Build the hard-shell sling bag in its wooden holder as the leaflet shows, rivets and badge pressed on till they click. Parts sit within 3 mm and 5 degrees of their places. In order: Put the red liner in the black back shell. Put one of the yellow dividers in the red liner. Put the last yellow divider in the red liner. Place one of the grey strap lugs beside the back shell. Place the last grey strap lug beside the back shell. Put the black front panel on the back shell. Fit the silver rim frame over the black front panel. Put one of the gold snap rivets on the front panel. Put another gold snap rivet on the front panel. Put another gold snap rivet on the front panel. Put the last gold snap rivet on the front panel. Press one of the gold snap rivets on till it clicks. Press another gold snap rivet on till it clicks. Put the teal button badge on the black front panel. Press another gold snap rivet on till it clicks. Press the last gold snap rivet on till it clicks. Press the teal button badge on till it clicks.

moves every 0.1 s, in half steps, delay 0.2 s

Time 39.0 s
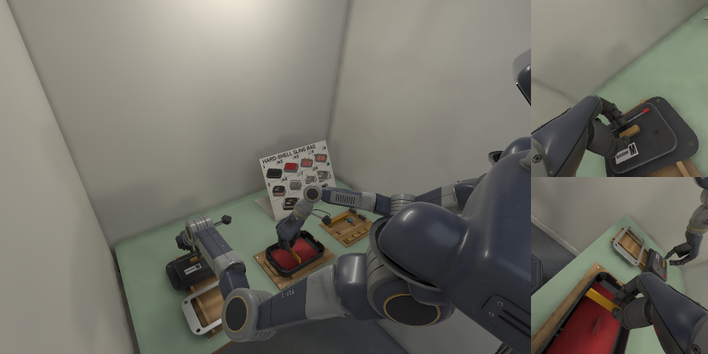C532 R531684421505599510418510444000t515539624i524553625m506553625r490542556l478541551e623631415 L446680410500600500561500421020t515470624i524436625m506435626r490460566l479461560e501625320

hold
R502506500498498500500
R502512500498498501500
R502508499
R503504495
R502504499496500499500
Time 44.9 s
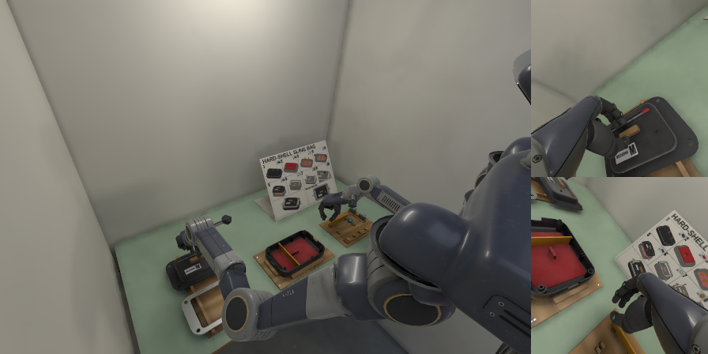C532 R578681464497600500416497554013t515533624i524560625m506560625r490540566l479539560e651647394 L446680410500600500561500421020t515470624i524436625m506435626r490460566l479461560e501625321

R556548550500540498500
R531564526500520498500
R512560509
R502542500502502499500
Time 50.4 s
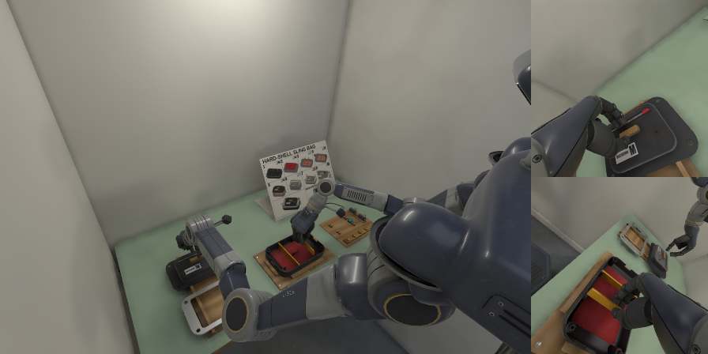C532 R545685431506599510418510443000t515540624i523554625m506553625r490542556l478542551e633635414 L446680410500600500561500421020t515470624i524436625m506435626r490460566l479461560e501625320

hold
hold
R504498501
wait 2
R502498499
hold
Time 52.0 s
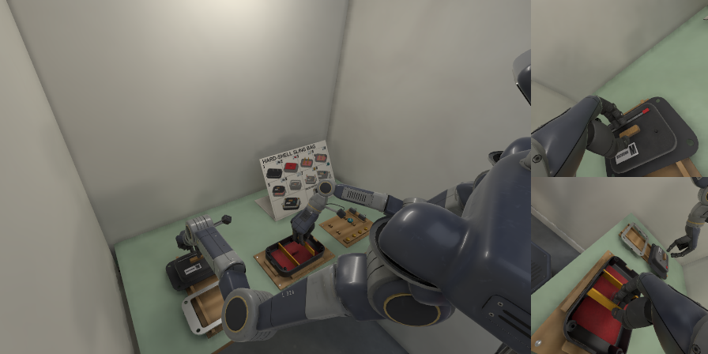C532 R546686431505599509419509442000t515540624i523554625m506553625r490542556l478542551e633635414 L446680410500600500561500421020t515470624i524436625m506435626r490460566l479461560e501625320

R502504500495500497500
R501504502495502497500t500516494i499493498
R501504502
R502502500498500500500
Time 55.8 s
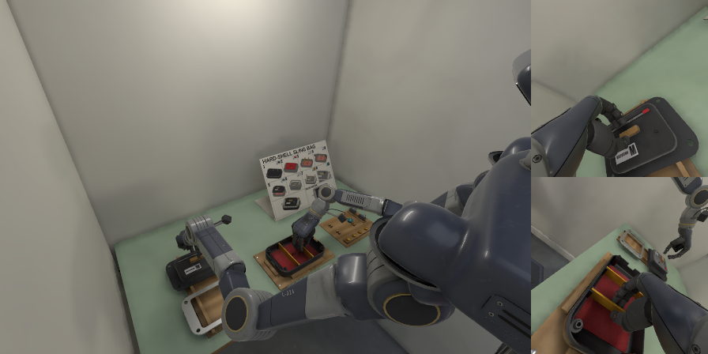C532 R546694431495600496420494441012t515533625i524560626m506560625r490542557l478541552e632637412 L446680410500600500561500421020t515470624i524436625m506435626r490460566l479461560e501625321

Rr500500503l500500502
R502492499r500500502l500500502
R502478499m500501500r500500502e504494509
R502468499r500500502l500500502e507492512
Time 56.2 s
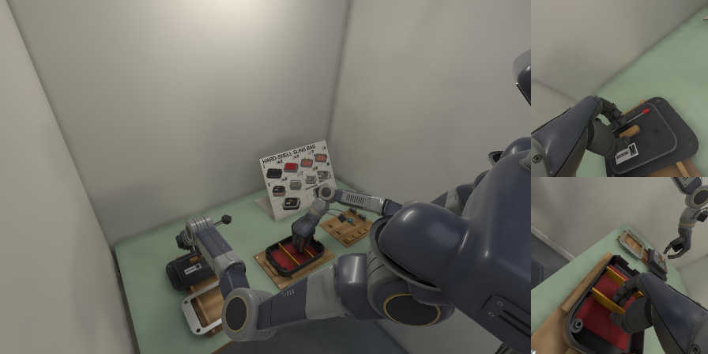C532 R546693431495600496420493441017t515532625i524563626m506563625r490540563l478539557e632636412 L446680410500600500561500421020t515470624i524436625m506435626r490460566l479461560e501625321

R502460499m500499500r500500502
R507454504500506500500r500500502l500500502
R516448510500514500500
R533456518500532500500
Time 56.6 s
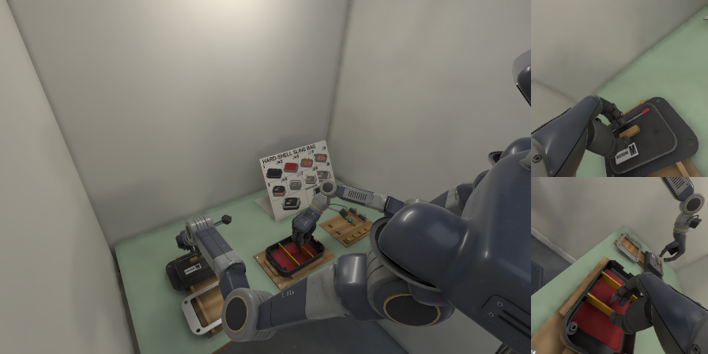C532 R546686431495600496419494441017t515531625i524563626m506563625r490540565l478539559e634636413 L446680410500600500561500421020t515470624i524436625m506435626r490460566l479461560e501625321

R548476530499554498500
R559492537499566498500
R562496542499570498500
R562496542499570496500
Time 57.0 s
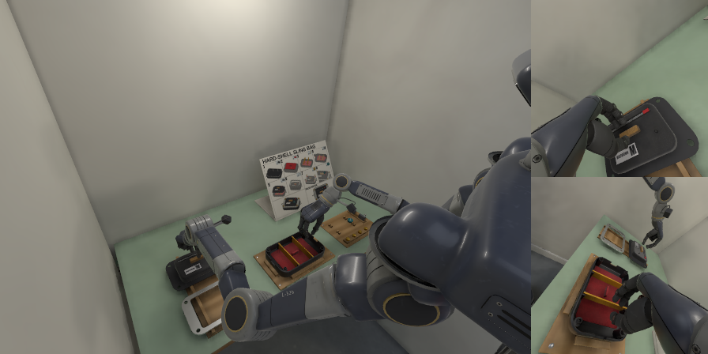C532 R554679437495600498405494469016t515531625i524563626m506562625r490540566l478539560e642640409 L446680410500600500561500421020t515470624i524436625m506435626r490460566l479461560e501625321

R562498542499570496500
R560498541501570496500
R560498541501570496500
R562498542499570496500
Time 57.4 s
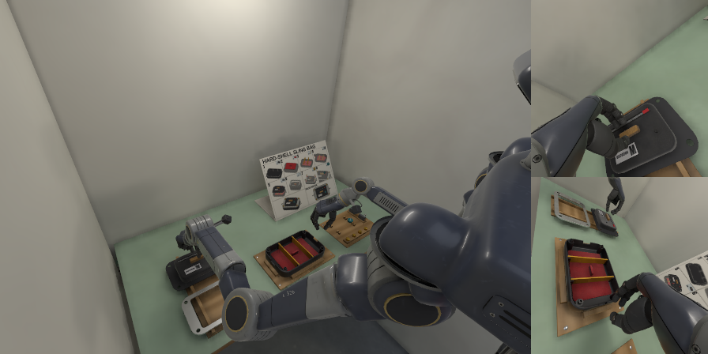C532 R569678447496600499404497528016t515531625i524563626m506562625r490540566l478539560e650648391 L446680410500600500561500421020t515470624i524436625m506435626r490460566l479461560e501625321

R562498542499570496500
R562500542499570496500
R560500541501570496500
R558500541501570496500
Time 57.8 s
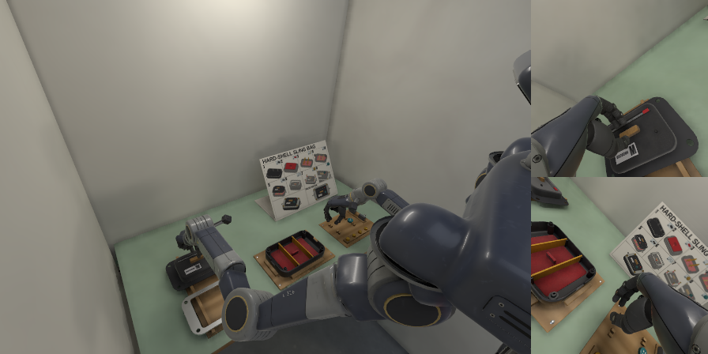C532 R581678455498600500428499569016t515531625i524563626m506562625r490540566l478539560e649650383 L446680410500600500561500421020t515470624i524436625m506435626r490460566l479461560e501625321

R559500539500572498500
R559502539500572498500e502496519
R559502539499570498500
R558500541500570500500
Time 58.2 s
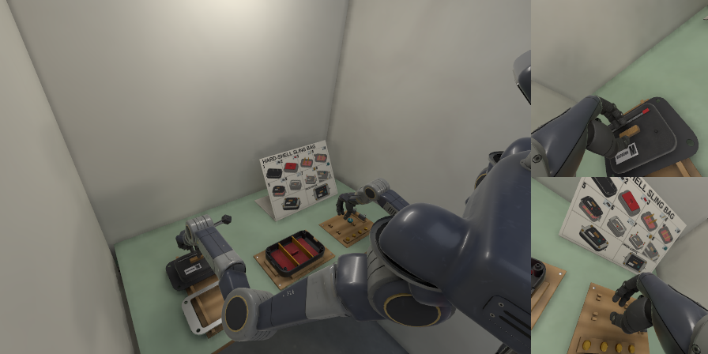C532 R594678464499600500474500597016t515531625i524563626m506562625r490540566l478539560e648651380 L446680410500600500561500421020t515470624i524436625m506435626r490460566l479461560e501625321

R557502538500570500500
R559502539500570500500
R559500539500572500500
R557502538500572500500
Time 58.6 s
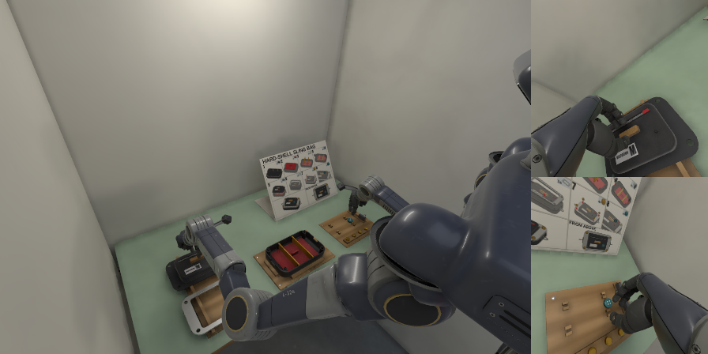C532 R608679474499600500533500594016t515531625i524563626m506562625r490540566l478539560e647649389 L446680410500600500561500421020t515470624i524436625m506435626r490460566l479461560e501625321

R555504536500570498500
R548516530500560498500
R538532523500544500500
R525544514500526500500
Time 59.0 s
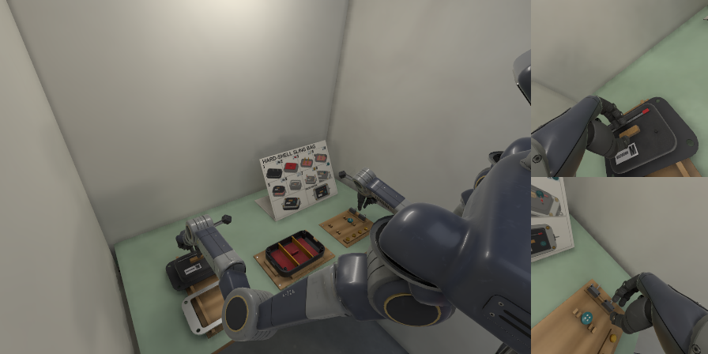C532 R619680481500600500572500569016t515531625i524563626m506562625r490540566l478539560e645646397 L446680410500600500561500421020t515470624i524436625m506435626r490460566l479461560e501625321

R511546505500510500500
R504538501
R502524499
R500510498
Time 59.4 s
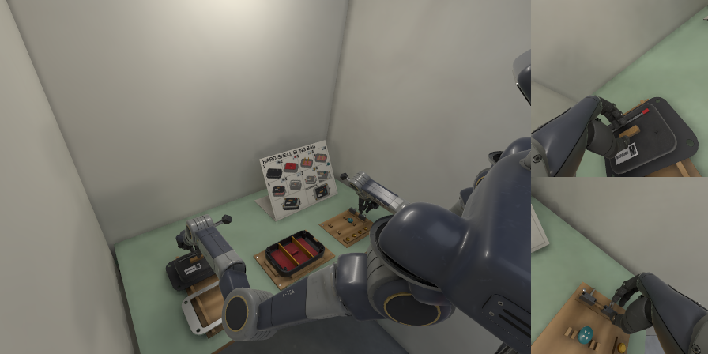C532 R623689484500600500583500556016t515531625i524563626m506562625r490540566l478539560e643644401 L446680410500600500561500421020t515470624i524436625m506435626r490460566l479461560e501625321

hold
hold
hold
hold
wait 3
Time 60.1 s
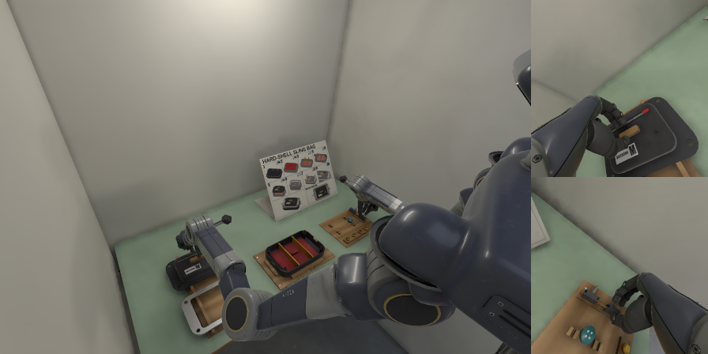C532 R623691484500600500583500556016t515531625i524563626m506562625r490540566l478539560e642644401 L446680410500600500561500421020t515470624i524436625m506435626r490460566l479461560e501625321

R505510497t500497500i500503500m500503500
R507520496
R505520495
R502514499e505496505
R500508498
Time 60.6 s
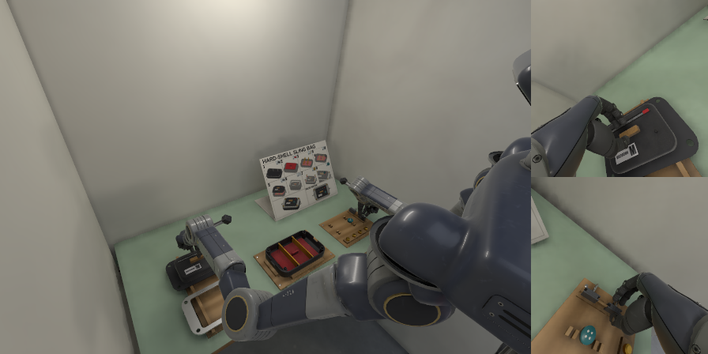C532 R624694484500600500583500556021t515529625i524565626m506565625r490540566l478539560e643645400 L446680410500600500561500421020t515470624i524436625m506435626r490460566l479461560e501625321

hold
hold
hold
hold
hold
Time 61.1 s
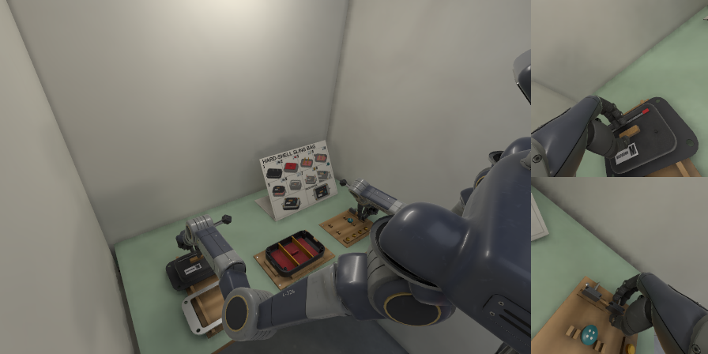C532 R624696484500600500583500556022t515529625i524566626m506565625r490540566l478539560e643644401 L446680410500600500561500421020t515470624i524436625m506435626r490460566l479461560e501625321

Rt500505500i500494500m500496500
Rt500506500i500493500m500495500
Rt500506500i500493500m500495500
Rt500505500i500493500m500495500
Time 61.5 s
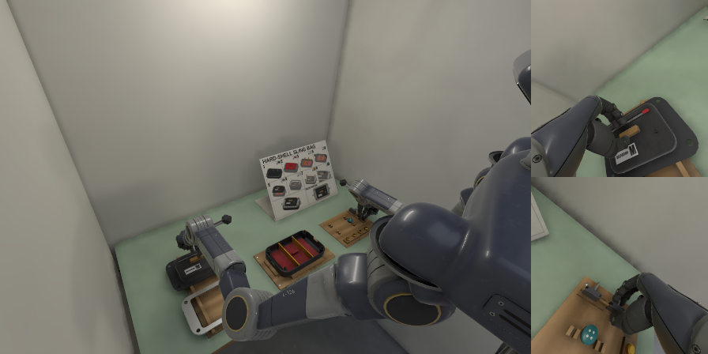C532 R624696483500600500583500556017t515531625i524563626m506563625r490540566l478539560e643644401 L446680410500600500561500421020t515470624i524436625m506435626r490460566l479461560e501625321

Rt500505500i500493500m500495500
Rt500500499i499498499m500495500
Rt501505498i499495498m500498499
Rt501512496i498492497m500496497r500500498l501500498
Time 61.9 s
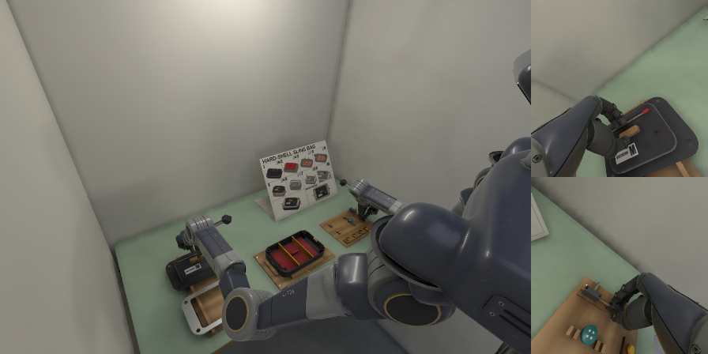C532 R624696484500600500583500556008t515534625i525557627m506558626r490540566l478539560e643644401 L446680410500600500561500421020t515470624i524436625m506435626r490460566l479461560e501625321

Rt502519494i498489496m499494496r500500497
Rt502520493i497489496m499493496r500500497l501501497
R500496498r500500497
R502486499m500493497r500500497l501500498
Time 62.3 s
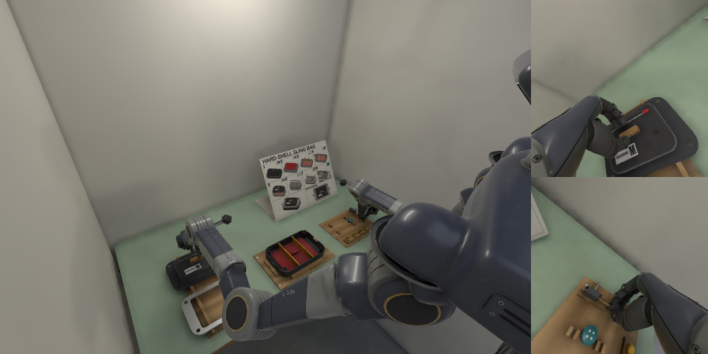C532 R624696484500600500583500556006t515535624i525556626m506557625r490540564l479539558e643644401 L446680410500600500561500421020t515470624i524436625m506435626r490460566l479461560e501625321

R502470499i498488496r500500497l500500498
R500446498
R497428495r500500497l500500498
R472426479502500499500
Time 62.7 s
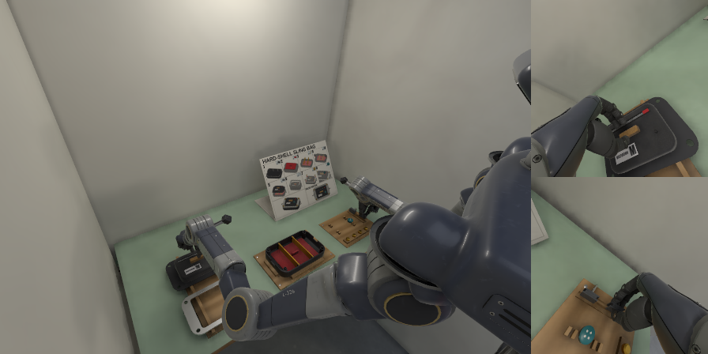C532 R624691483500600500583500557006t514536624i524555626m506557625r490540560l479540555e643644401 L446680410500600500561500421020t515470624i524436625m506435626r490460566l479461560e501625321

R442438459503500497500i497490496m499492496r500501498l500501498
R415464441503498495500
R400488429504498493500
R393500423504498491500r499501499l500501499
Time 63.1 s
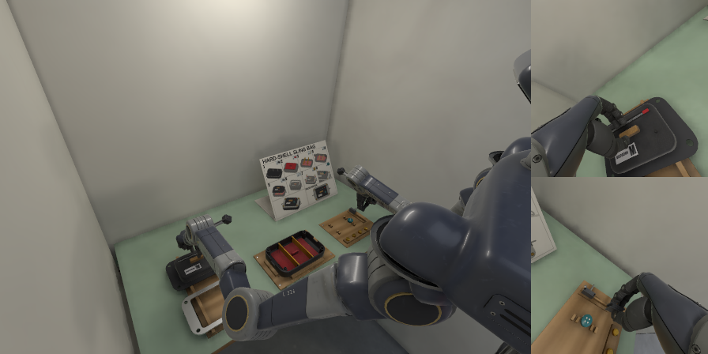C532 R615677478502600502582498557006t514536624i525555626m506557625r490541558l479540553e641644401 L446680410500600500561500421020t515470624i524436625m506435626r490460566l479461560e501625321

R391500425504500493500e448488510
R392500425506500493500e441482513
R394498425506498493500r500501499l500500499
R392498427503498495500e413478485
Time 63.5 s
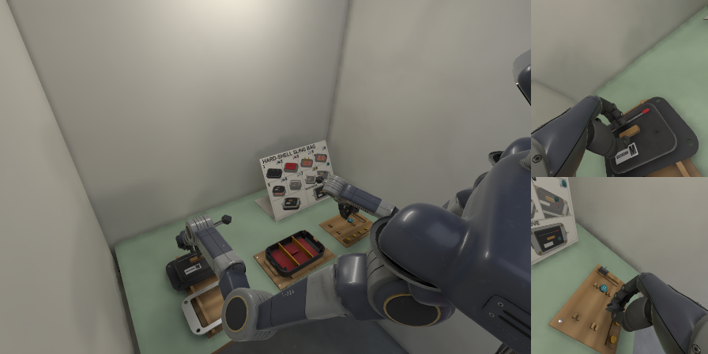C532 R591677462508600506581490557006t514536624i524555626m506557625r490542557l478542552e632643401 L446680410500600500561500421020t515470624i524436625m506435626r490460566l479461560e501625321

R394500427503498495500e400478462
R407514433503498495500e410476462
R427526445503498495500
R458534469
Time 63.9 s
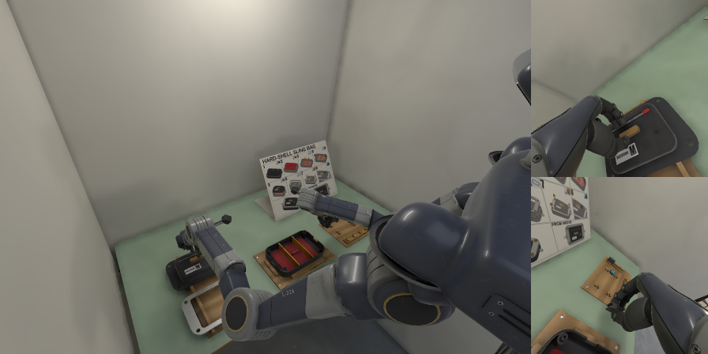C532 R568677446513599510580483558006t514536624i524555626m506557625r490542556l478541551e614639398 L446680410500600500561500421020t515470624i524436625m506435626r490460566l479461560e501625321

R486534489
R500526498
R502514499
R502506499
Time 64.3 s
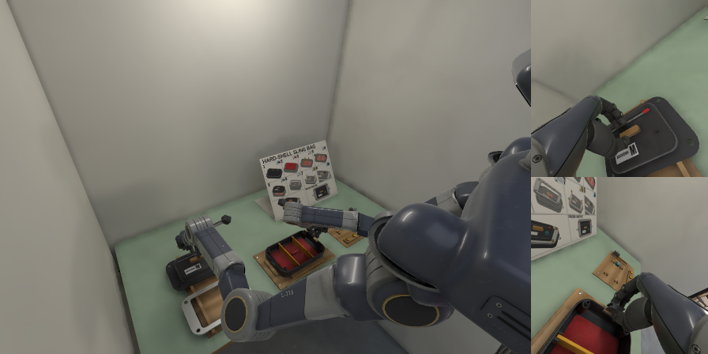C532 R559684441516598511579481558006t514536624i524555626m506557625r490542556l478541551e604635394 L446680410500600500561500421020t515470624i524436625m506435626r490460566l479461560e501625321

Rt504519494i497489496r500501500
hold
hold
hold
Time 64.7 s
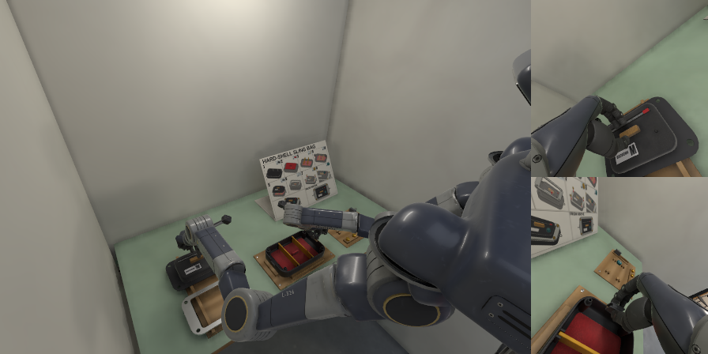C532 R559686441515598511579481558006t514536625i524556626m506557625r490543556l478541551e604635394 L446680410500600500561500421020t515470624i524436625m506435626r490460566l479461560e501625321

hold
hold
R504504501502500500500
R504508501504502501500
R504508499
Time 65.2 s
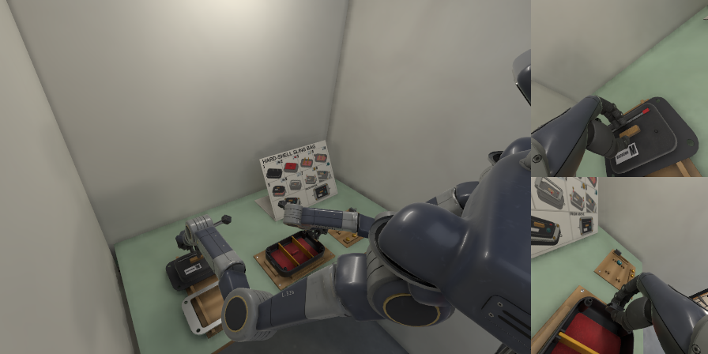C532 R559686441515598512579481558006t514536625i524556626m506557625r490543556l478541551e604635394 L446680410500600500561500421020t515470624i524436625m506435626r490460566l479461560e501625321

R504506499
R504504499
hold
hold
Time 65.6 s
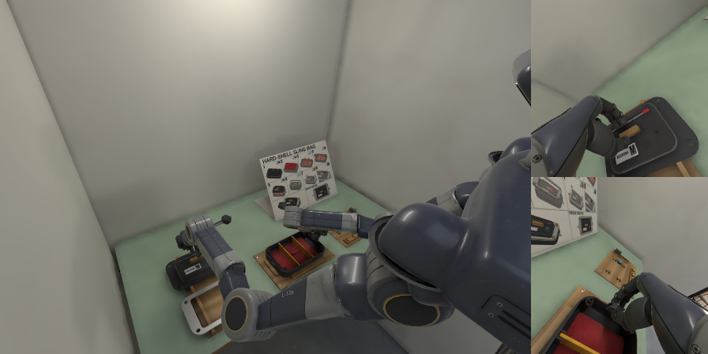C532 R559688441515598513580480557006t514536625i524556626m506557625r490543556l478541551e604635394 L446680410500600500561500421020t515470624i524436625m506435626r490460566l479461560e501625321

R504500501
hold
R508500502
R509500504
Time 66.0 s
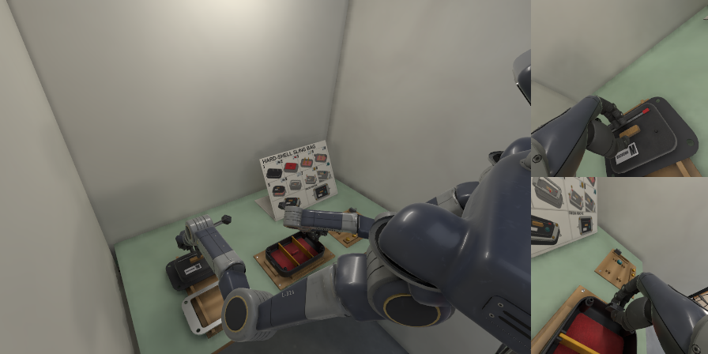C532 R559688441515598513580480557006t514536625i524556626m506557625r490543556l478541551e604635394 L446680410500600500561500421020t515470624i524436625m506435626r490460566l479461560e501625321

R509500504
R507500504500504500500
R507500504500516500500
R505500503500526500500
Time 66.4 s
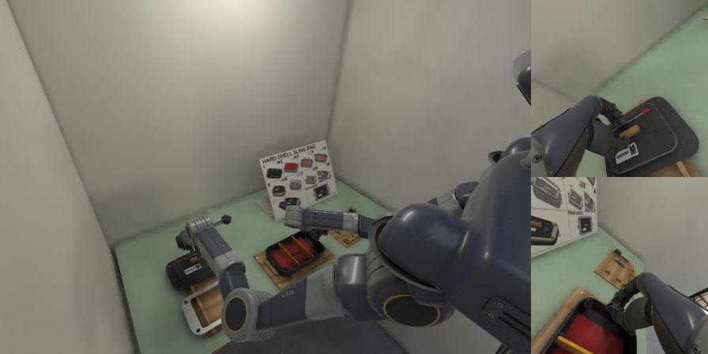C532 R560688442515598513580481557006t514536625i524555626m506557625r490543556l478541551e604635394 L446680410500600500561500421020t515470624i524436625m506435626r490460566l479461560e501625321

R505500503497522503500
R506500501496510507500
R508502500496496516500
R510502500495486521500
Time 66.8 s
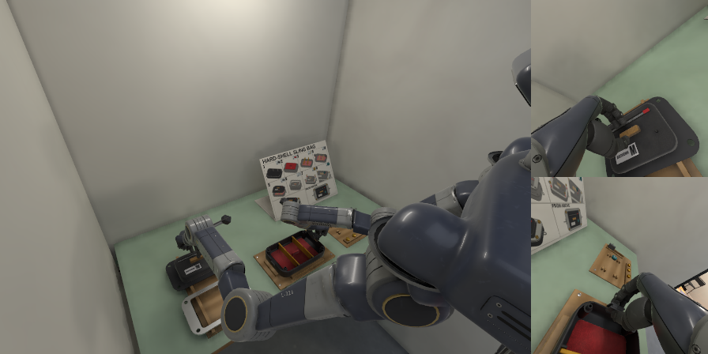C532 R560688442514599509588483545006t514536625i524555626m506557625r490543556l478541551e600632395 L446680410500600500561500421020t515470624i524436625m506435626r490460566l479461560e501625321

R508500500496488516500
hold
hold
R500500498500500500500
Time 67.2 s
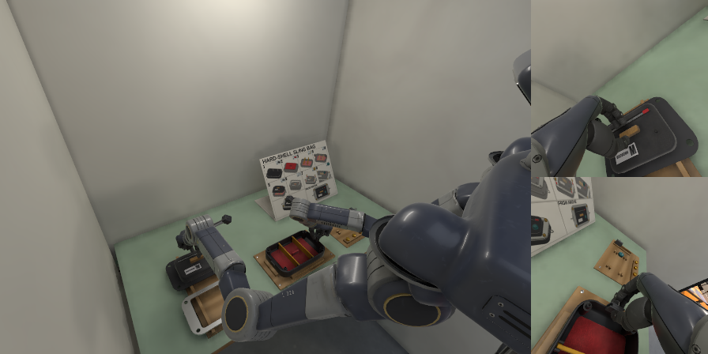C532 R561688442502600507586495551006t514535625i524555626m506557625r490543556l478541551e608638394 L446680410500600500561500421020t515470624i524436625m506435626r490460566l479461560e501625321

R502500499501498502500
R505502497508496510500
R507504496512494517500
R505504495509494513500
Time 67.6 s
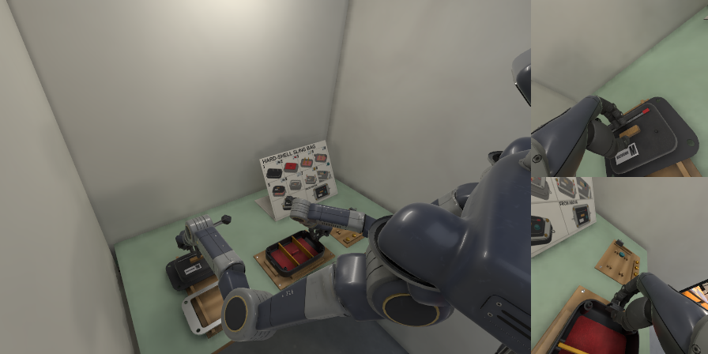C532 R561689442501600508585495552006t514536625i524555626m506557625r490543556l478541551e609638394 L446680410500600500561500421020t515470624i524436625m506435626r490460566l479461560e501625321

R503502497505498505500
R503502497
R505502495498500500500
R503504497493500496500
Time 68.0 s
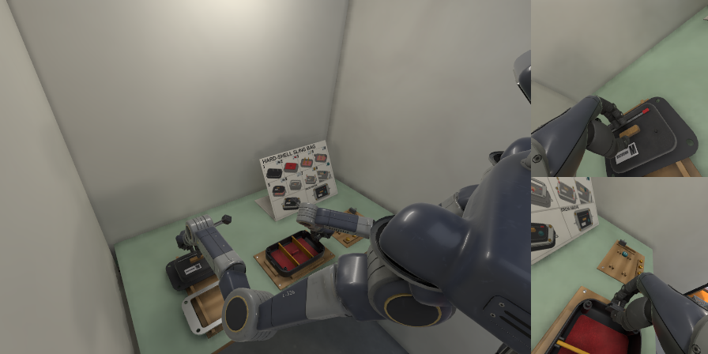C532 R561690441493599514584498554006t514536625i524555626m506557625r490543556l478541551e614642391 L446680410500600500561500421020t515470624i524436625m506435626r490460566l479461560e501625321

R502506500488500491500
R499508504486498490500
R499510506486500490500
R499508504491500494500
